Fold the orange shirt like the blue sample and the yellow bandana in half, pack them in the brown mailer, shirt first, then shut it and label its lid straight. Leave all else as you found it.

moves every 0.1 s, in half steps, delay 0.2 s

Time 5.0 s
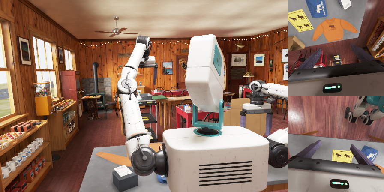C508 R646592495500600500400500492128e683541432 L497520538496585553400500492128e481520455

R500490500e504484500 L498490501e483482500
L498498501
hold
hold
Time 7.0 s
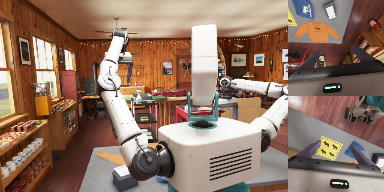C508 R611588518500600500408500461128e669535467 L457516511479585549408500461128e466513429

L499500498500498500500 B500500576
B500500578
B500500580
B500500581
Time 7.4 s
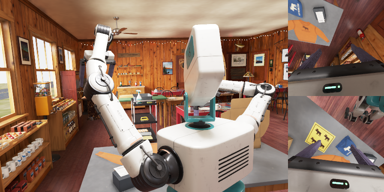C508 R583588527500600500419500441128e652535491 L435516485468585543420500440128e462513408

B500500583
R500500500 B500500583
B500500583
B500500582
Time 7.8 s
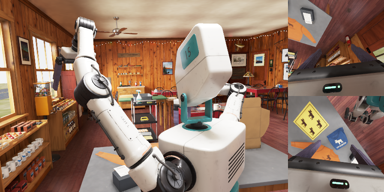C508 R551588529500600500437500422128e627535511 L418516451459585533438500422128e464513383

B500500581
R500500500 B500500579
B500500576
B500500574
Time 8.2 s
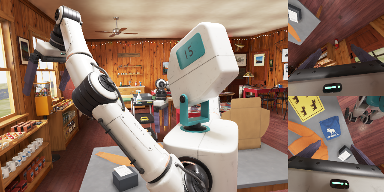C508 R520588524500600500458500409128e597535525 L410516414452585522459500409128e471513360

B500500571
B500500567
B500500562
B500500558
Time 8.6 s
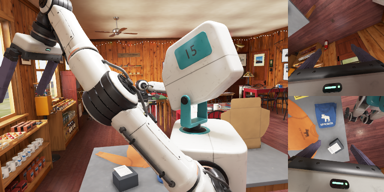C508 R493588512500600500480500402128e568535531 L411516381448585510481500402128e484513341

R501500502 L501500502 B500500553
B500500548
B500500542
B500500536
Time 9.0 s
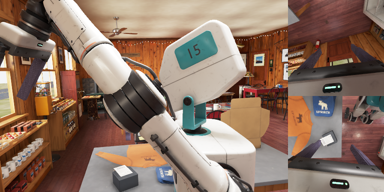C508 R475588499500600500497500400128e544535531 L417516356447585501498500400128e496513329

L499500503 B500500530
B500500524
R501500502 B500500517
R503500501 B500500510
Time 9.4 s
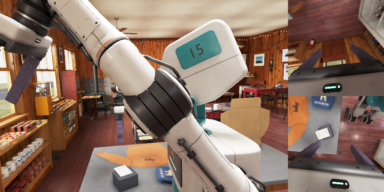C508 R466588490500600500508500400128e530535528 L423516342447585496509500400128e505513323

L501500502500502500500
hold
hold
hold
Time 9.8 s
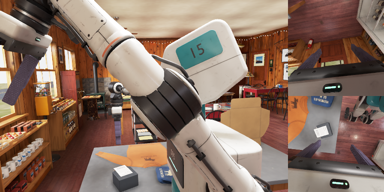C508 R464588488500600500510500401128e526535527 L425516338447585495510500401128e508513321

hold
B502500500
B507500500
B515500500
B523500500
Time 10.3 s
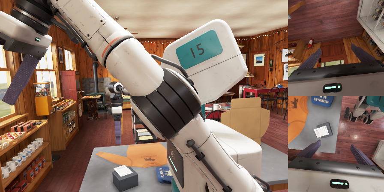C508 R463588488500600500510500401128e526535527 L424516338447585495510500401128e507513321

B530500500
B537500500
B543500499
B549500499
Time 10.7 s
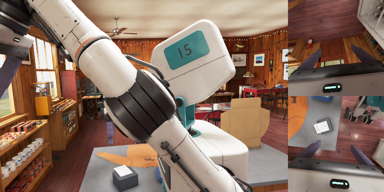C508 R452588487500600500510500401128e516535527 L413516337447585495510500401128e498513320

B555500500
B559500500
B563500499
B566500499
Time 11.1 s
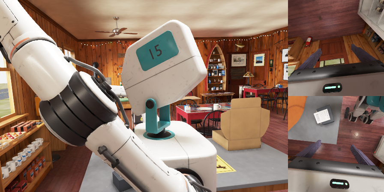C508 R430588484500600500510500401128e495535524 L391516335447585495510500401128e477513318

B568500500
B569500500
B569500499
B569500499
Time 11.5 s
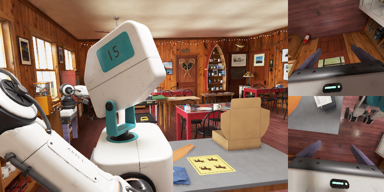C508 R400588481500600500510500401128e466535521 L361516332447585495510500400128e447513315

B568500499
B566500500
B563500500
B560500499
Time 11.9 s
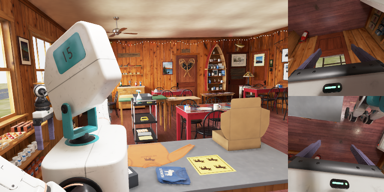C508 R370588479500600500510500400128e436535518 L330516330447585495510500400128e417513312

B555500499
B550500500
B544500500
B537500499
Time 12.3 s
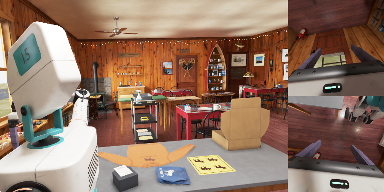C508 R344588476500600500510500400128e410535516 L304516327447585495509500400128e390513309

B530500499
B524500500
B516500500
B508500500
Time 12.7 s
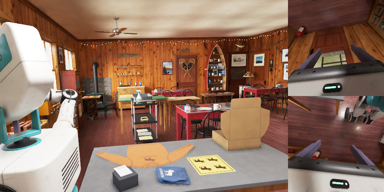C508 R329588475500600500510500400128e393535514 L288516326447585495509500400128e373513308

B503500499
B504500494
B510500487
B516499480
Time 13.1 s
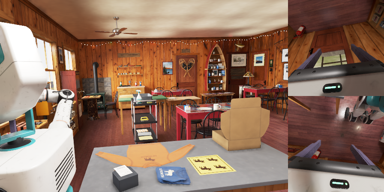C508 R326588475500600500509500400128e388535514 L285516326447585495509500400128e368513307

B521499474
R501502502 L497500503 B525499467
L499500503 B530499461
B535499455
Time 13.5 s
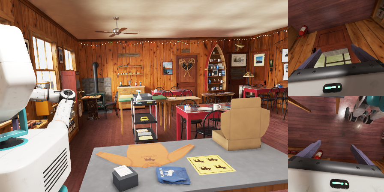C508 R325588481500600500502500400128e389535515 L274516335447585499502500400128e357513310

B539499450
R498500501 B542498445
R501500502 L501500502 B546497440
B550497435
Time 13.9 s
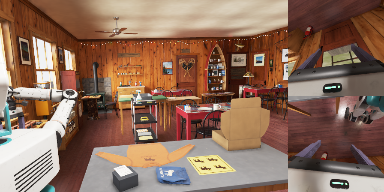C508 R323588493500600500488500401128e392536518 L251516356447585507488500401128e332513319

B553497431
B555496427
L501500502 B557496424
B559496422
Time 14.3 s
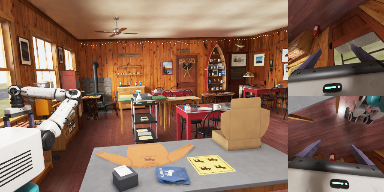C508 R324588510500600500468500405128e396536520 L226516391450585517468500405128e298513338

R501500502 B561495421
B563495419
B563495417
B563495417
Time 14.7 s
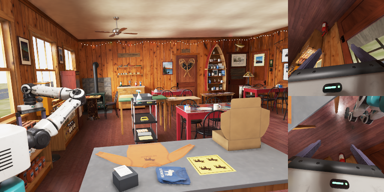C508 R329588531500600500446500416128e402536523 L205516439455585529446500416128e263513369

R502500499 L501498502 B563495418
B562496418
L501500502 B561496419
B560495421
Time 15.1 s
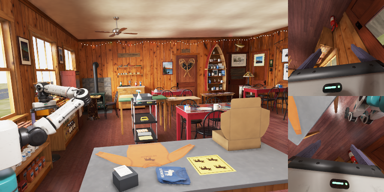C508 R340588550500600500426500432128e409536524 L197516493464585539426500432128e235513410

B559495424
B556496427
B553497430
B550497434
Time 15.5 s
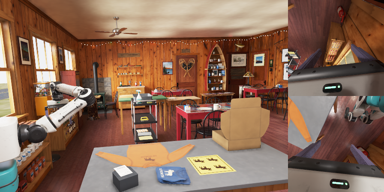C508 R355588565500600500412500452128e415536523 L202516544475585546412500452128e219513455

L501498497 B547497438
B544498443
R500500500 B540499448
B536499453
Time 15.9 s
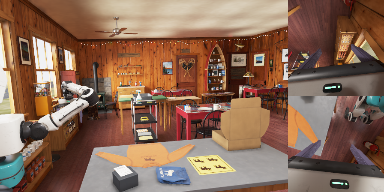C508 R370588574500600500404500471128e420536521 L216516584484585551404500471128e215513495

B531499459
L499498498 B526499465
B522499472
B517499478
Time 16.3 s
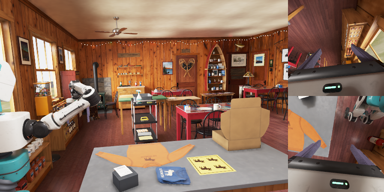C508 R380588579500600500401500484128e423536519 L229516610492585552401500484128e216513524

R498500501 B512500485
R498500501 L499500496 B506500491
B503500497
B506500500
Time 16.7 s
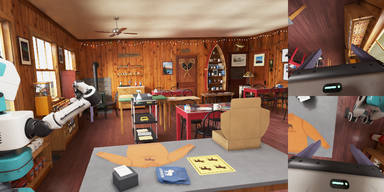C508 R385588581500600500400500490128e425536518 L236516621495585553400500490128e218513538

B514500500
B523500500
B531500500
L500502504 B538500500
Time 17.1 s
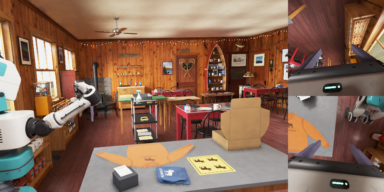C508 R385588584500600500400500490128e425535521 L236516624495584553400500491128e218513541

B545500499
B551500499
B556500500
B561500500
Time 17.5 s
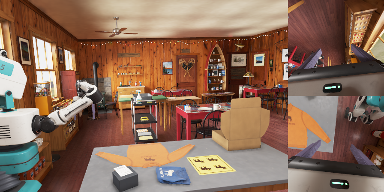C508 R384588602500600500400500491128e423535537 L235516642495585553400500491128e216513557

B564500499
B567500499
B568500500
B569500500
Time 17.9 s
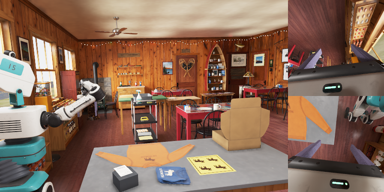C508 R381588630500600500400500491128e421535563 L232516670495585553400500491128e214513584

B569500499
B568500499
B565500499
B561500500
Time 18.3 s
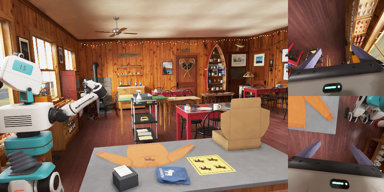C508 R378588660500600500400500491128e418535594 L229516701495585553400500491128e211513615

B557500500
B552500499
B546500499
B540500500
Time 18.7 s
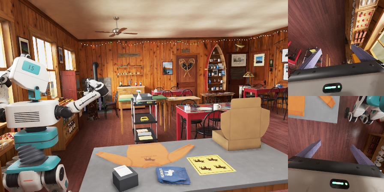C508 R376588687500600500400500491128e415535621 L227516728495585553400500491128e209513642

B533500500
B525500500
B517500500
B509500500
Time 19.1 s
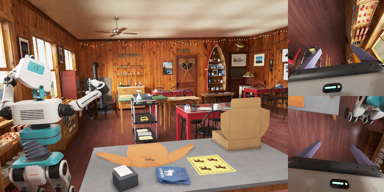C508 R374588704500600500400500491128e413535639 L226516745495585553400500491128e207513661

hold
hold
hold
hold
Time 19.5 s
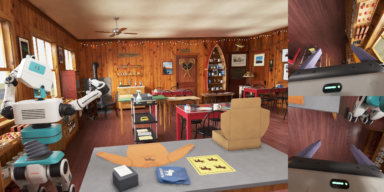C508 R374588707500600500400500491128e413535644 L225516748495585553400500491128e207513666

hold
B504500500
B515500500
B530500500
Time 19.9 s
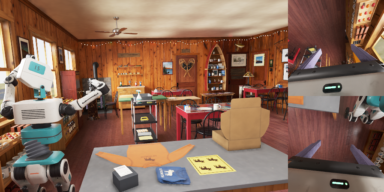C508 R374588707500600500400500491128e413535644 L226516748495585553400500491128e207513665

B543500500
B552500500
B556500500
B555500500
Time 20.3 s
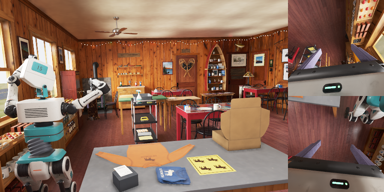C508 R373588721500600500400500491128e412536655 L224516762495585553400500491128e205513677

B548500501
B536500501
B521500500
B508500499
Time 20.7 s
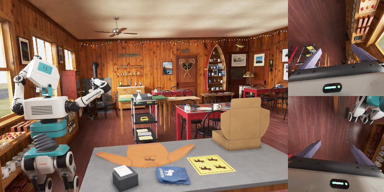C508 R371588745500600500400500491128e410535679 L222516786495585553400500491128e203513701

B503500495
B507500489
B514500482
B520500475
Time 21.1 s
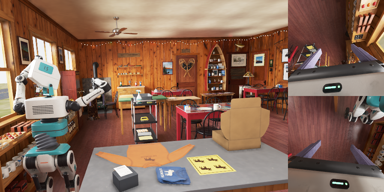C508 R371588747500600500400500492128e409535685 L223516790496585553400500492128e203513707

R501502502 L501502504 B526499469
B531499463
L503500503 B535499456
R503500501 B539498450
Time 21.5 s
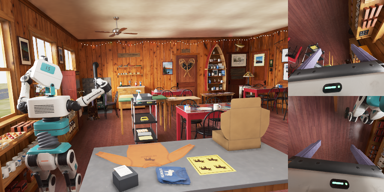C508 R378588749500600500400500500128e411536684 L234516804500585553400500500128e207513721

R502500499 B544498445
B548497441
L503502501 B551497436
B554497432
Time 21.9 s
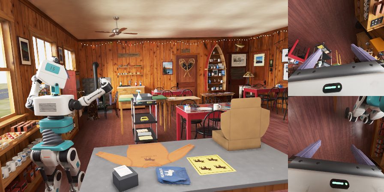C508 R392588751500600500401500516128e414536681 L258516828509585552401500516128e218513749

B557496428
B560495425
B562495422
L504500500 B563496420
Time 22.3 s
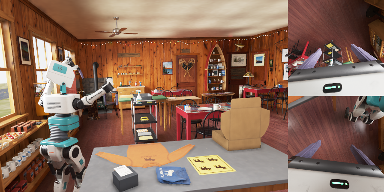C508 R410588750500600500407500537128e417536678 L296516854520585549407500537128e239513785

R501500497 B564496419
B565495418
B566495417
B566495418
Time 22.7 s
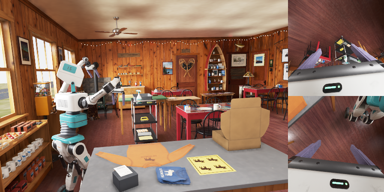C508 R431588745500600500419500559128e419536672 L347516874531585543419500559128e274513820

B565495419
B564495420
B562495421
R500500500 B560496424
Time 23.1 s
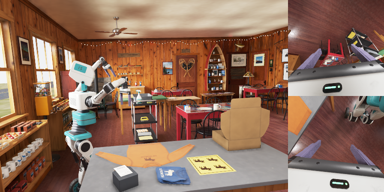C508 R451588734500600500436500577128e421536667 L401516880541585534437500577128e317513846

B557496427
B555496431
B552497435
B548498440
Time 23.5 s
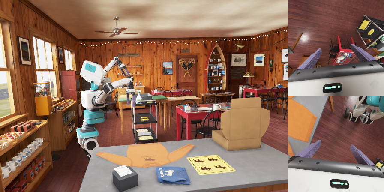C508 R465588719500600500456500590128e420536661 L451516873548585523456500590128e362513860

L498498501 B544498444
L496498501 B540498449
B536498455
R500500500 B531499461
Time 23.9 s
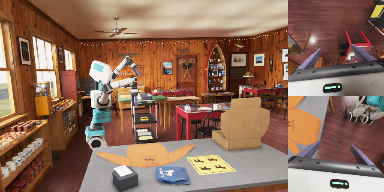C508 R474588706500600500473500596128e419536657 L488516860551585514473500596128e400513863

B526499467
L496498501 B521500474
B516500481
R501500502 B510500487
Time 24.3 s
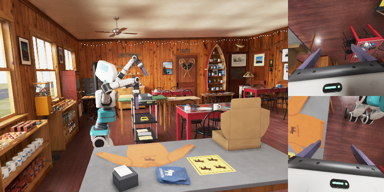C508 R478588697500600500484500599128e418536654 L510516848552585508485500599128e424513861

L497500503 B505500494
B506500499
B516500500
B530500500
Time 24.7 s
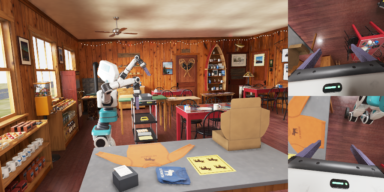C508 R480588695500600500488500599128e418535654 L516516845553585507488500599128e433513861

B543500501
B552500501
B558500500
B560500500
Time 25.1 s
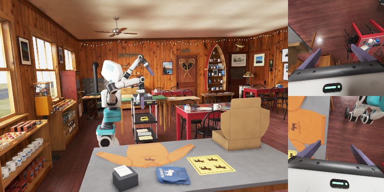C508 R494588697500600500487500599128e430536655 L530516847553585507488500599128e444513863

B557500501
B551500501
B541500500
B529500500
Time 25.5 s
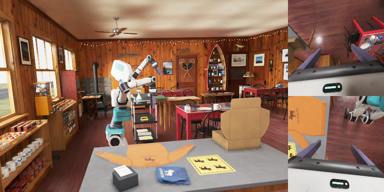C508 R520588700500600500487500599128e456536659 L556516851553585507487500599128e470513866

B515500500
B504500499
B501500494
B503500487
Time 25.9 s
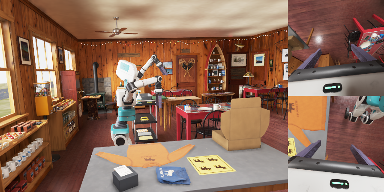C508 R532588702500600500487500599128e470535661 L567516852552585507487500599128e483513868

B506500480
B508500474
L501500497 B511500467
R497498499 B513500461
